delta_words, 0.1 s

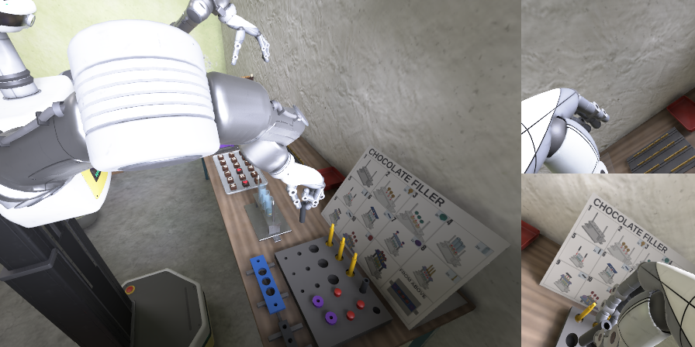R 95 477 497, 1 100 0, 99 -1 17, 6, tips 16 38 134, 25 61 135, 7 60 135, -11 46 60. L -47 225 989, 0 100 0, -94 0 -33, 104, tips 9 10 133, 25 -112 135, 6 -113 135, -11 -113 131. Base. Camera 697, -2 60 80, 100 4 0

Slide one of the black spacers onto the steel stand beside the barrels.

R left 40 up 9 away 44 ccw 2 close 6t500514496i498493497m499493497r500499501 L right 0 tipaway 0 B500500500
